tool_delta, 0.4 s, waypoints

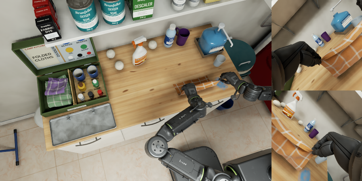R 524 1015 476, -18 92 35, -42 -40 82, 0, tips 13 33 105, 19 41 105, 5 41 105, -11 38 103, -24 40 92. L 316 1016 413, -5 92 39, 11 39 -91, 0, tips 12 -34 105, 17 -43 106, 2 -38 105, -10 -38 103, -23 -40 92. Base. Camera 2077, 1 93 37, 100 -1 0

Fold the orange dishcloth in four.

R505459520495500500500t503529485i497484492m499492496r500500500l500500500 L505540520506500500500t504470485i499519492m502507496r500500500l500500500 B500500500
